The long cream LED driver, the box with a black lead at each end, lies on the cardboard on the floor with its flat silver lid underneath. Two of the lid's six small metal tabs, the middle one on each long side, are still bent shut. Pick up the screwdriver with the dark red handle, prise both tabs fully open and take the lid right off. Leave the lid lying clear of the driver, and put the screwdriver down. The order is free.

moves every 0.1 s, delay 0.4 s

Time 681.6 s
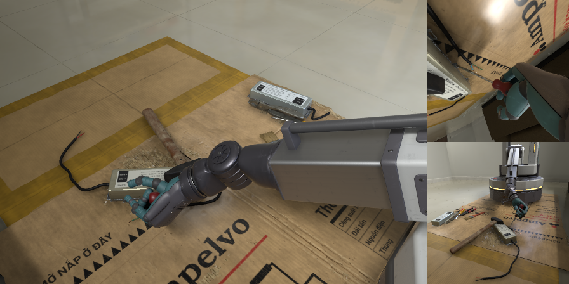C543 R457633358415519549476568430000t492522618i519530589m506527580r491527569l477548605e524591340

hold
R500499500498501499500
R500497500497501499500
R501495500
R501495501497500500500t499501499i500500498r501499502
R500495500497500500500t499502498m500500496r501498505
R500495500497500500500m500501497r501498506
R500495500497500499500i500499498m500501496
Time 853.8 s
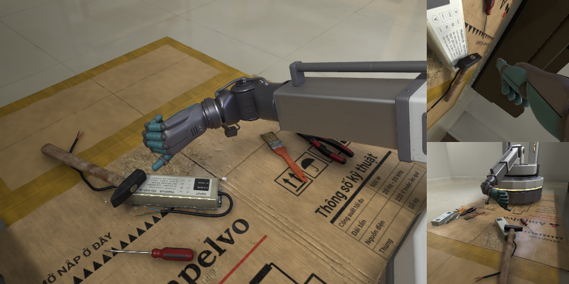C543 R460614385410520538464513408000t554600578i521536572m505535574r489534572l472536568e531587375

Ri500500494m500500493r500500495l500500497
Ri500500494r500500495
Ri500500494m500500493r499500495
Rt504496503i500499503m500501497l500500498
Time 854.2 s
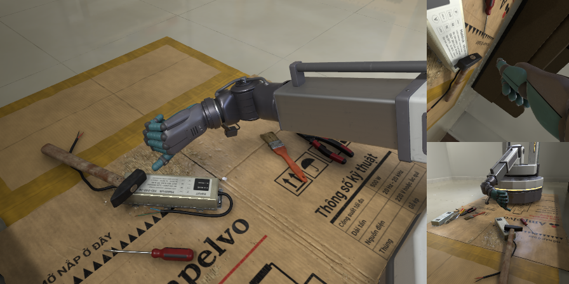C543 R460614385410520538464513408000t554600578i521534568m505533570r489532569l473535566e531587375

Rt516479515i499502529m500503515r500500506l500500501
Rt513448533i499533554m500525545r501509534l501504517
Rt486419542i500565549m499553555r500540554l502526536
Rt447410530i500563527m499561540r498565546l500556534
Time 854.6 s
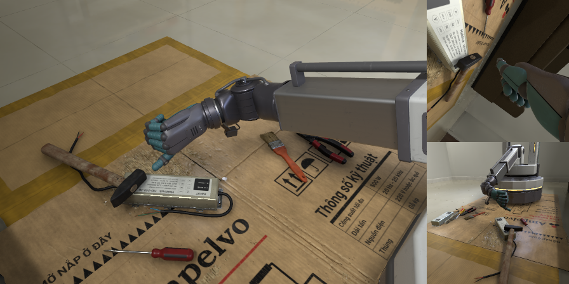C543 R460614385410520538464513408000t555599578i521532565m505531567r489531566l473535565e531587375

Rt451438514i500541503m499546515r498562522l498558518
Rt466467500i500518497l500540500
Rt488488497i501509498m500515499r500518497l500519494
Rl500509496
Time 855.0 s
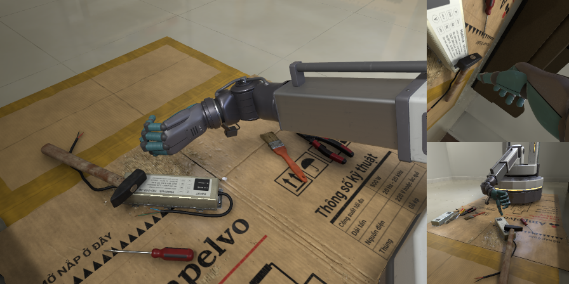C543 R460614385410520538464513408042t550524623i521585623m505575622r488563619l473557601e531587375

Rt498498498i500499500m500500499r500504498l500501500
R500500496501502499500t499503499i500494502m500492500r500497499l500495503
R500499492502505499500t499507500i500491503m500489500r500493499l500491504
R501499483504509498500t499510500i500492502m500489500r500490500l500491504
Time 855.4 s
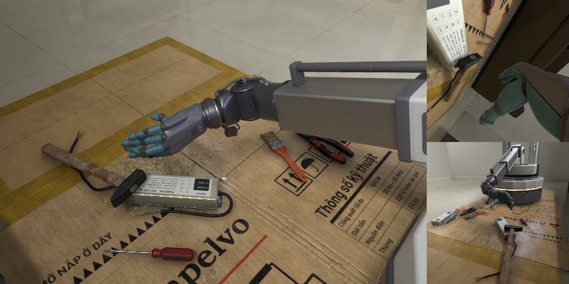C543 R460614385410520538464513408093t516491623i521603619m504603623r488604620l472599600e531587375

R501499476506514498500t500511500i500492502m500489500r500490500l501491503
R501499469506517499500t500510500i500492502m500490500r500489500l501493502
R502499466505517500500t500510500i500490501m500496500r500489500l500498501
R502500466502516501500t500509500i500493501m500497500r500496500
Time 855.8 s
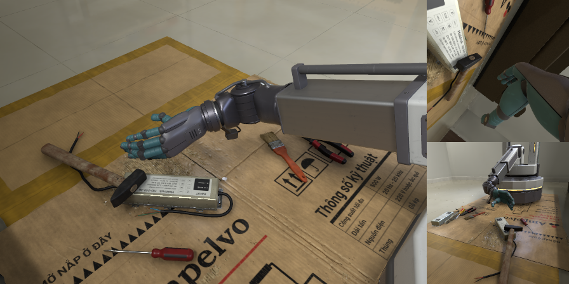C543 R460614382413520545458516411082t515497622i521595622m504592623r488598619l472592603e531585368

R502500468499514502500i500496500r500496500l500501500
R501500473496512504500t500500499i500498500l500497501
R500500479494510505500t500500499r500497500
R500501484493509505500i500502500m500499500
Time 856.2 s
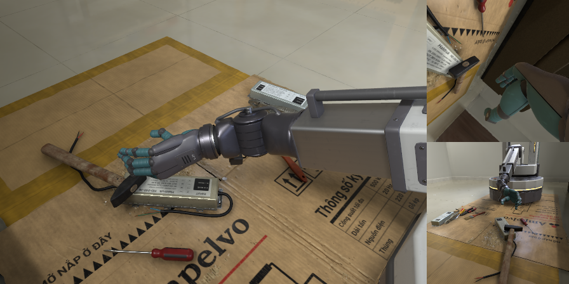C543 R461613369427517566438522425060t515509622i521584623m504584623r488586620l472587605e533584345

R500500486492508505500t501515499i500495500m500495499
R499500488492508505500t500499501i500500499m500500499
R499500489491508505500t500501501i500501500m500500499
R499501489490508504500t499494500i500502499m500503500
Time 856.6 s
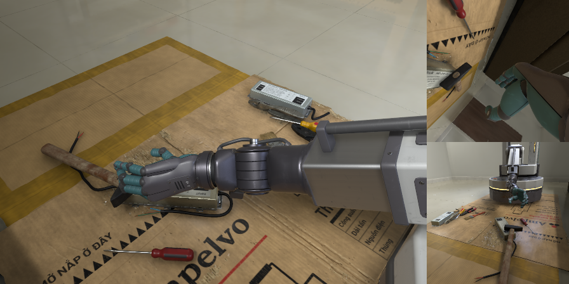C543 R462613360437519575426513434057t515511621i521583623m504583623r488583620l472584606e533585331

R499501489489508504500i500501500
R499502490489508504500
R499502490489509504500
R499502490488509504500
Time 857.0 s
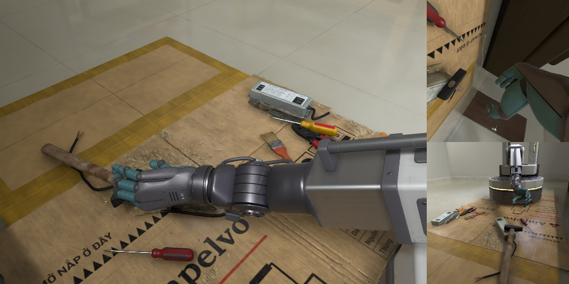C543 R462614355444525579418500442054t515514622i521583623m504582622r488583620l472584606e532586324

R498502490487508504500
R499502490486508504500
R499502491485509504500
R500502492485509504500
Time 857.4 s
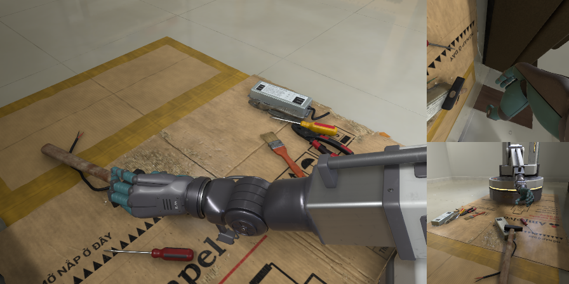C543 R461615351453535581412487454056t515513622i521583623m504583623r488583620l472584606e530585317

R500502492485509505500
R501502493485510505500
R501502494485510504500
R502501495485510504500
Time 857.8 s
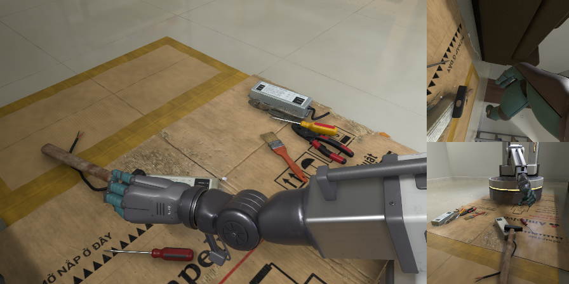C543 R461616347460548578409474469056t515512622i521583623m504583623r488583620l472584606e528584312

R503501496485511504500
R503502497485511503500
R503502498485511503500
R504502498485511503500
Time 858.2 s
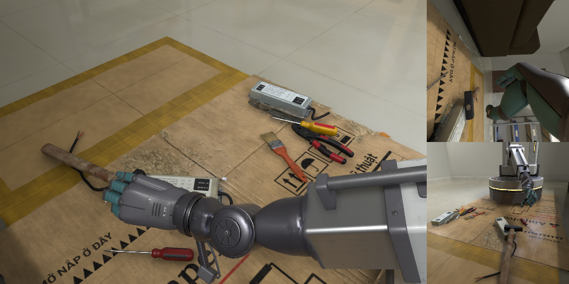C543 R462618344467562571408463489056t515512622i521583623m504583623r488583620l472584606e526583308

R505502498485511503500
R505502498485511503500
R506502497485511503500
R507503497486511503500
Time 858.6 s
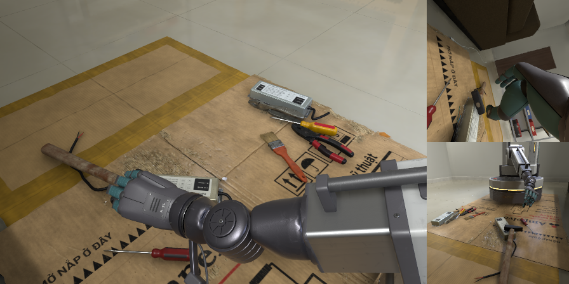C543 R464619342474575561410459512056t515512622i521583623m504583623r488583620l472584606e525580306

R507503497486511503500
R506503498486512503500
R506503498486512503500
R506504498487513503500
